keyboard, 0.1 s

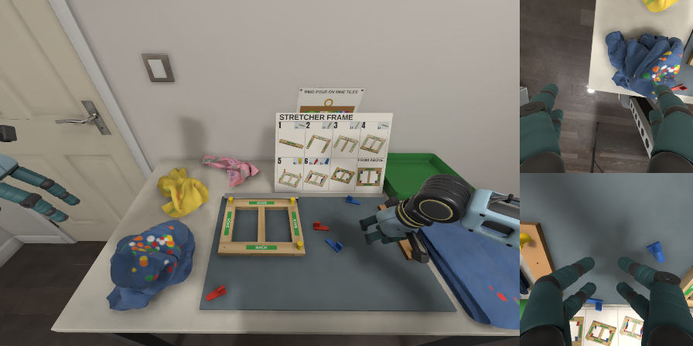R 319 475 282, -4 97 25, -100 -2 -7, 27, tips 19 -21 131, 19 21 131, -19 21 131, -19 -22 131. L -417 274 207, 0 100 0, 99 0 14, 112, tips 19 66 131, 19 -66 131, -19 -66 131, -19 66 131. Base. Camera 1357, 0 66 75, 100 0 0

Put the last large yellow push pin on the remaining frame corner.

R> d23 s1 e1 x1 ring 0 1 0
